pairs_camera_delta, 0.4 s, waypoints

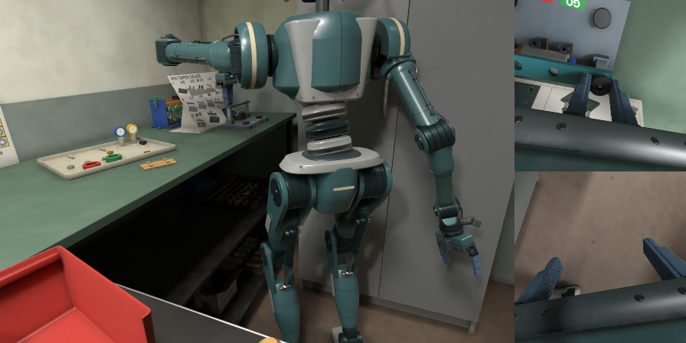R 697 322 1027, 31 95 10, 22 3 -98, 110. L -126 -308 1327, 5 94 35, -43 33 -84, 26. Base. Camera 1181, -5 -94 -34

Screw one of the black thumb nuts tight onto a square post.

R: position x=+0 y=+0 z=+0 | L: position x=-1 y=+0 z=+0 rotation rx=+0.9 ry=+17.0 rz=+6.2 grip=-10 | base forward=+0 left=+0 turn_left=+0.0
